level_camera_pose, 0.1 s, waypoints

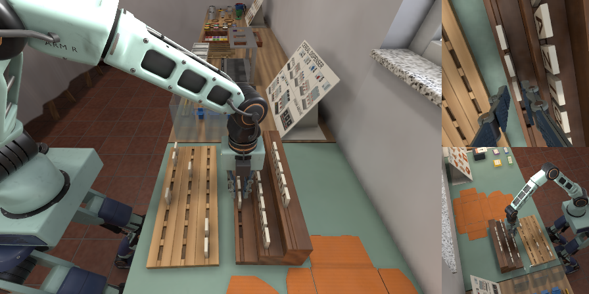R 44 495 341, 1 100 0, 100 -1 -1, 22. Base. Camera 580, -1 69 73, 100 2 0
R511624335501600500600499499022 B500500500

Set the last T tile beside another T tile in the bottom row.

R508614335500600500600500498022
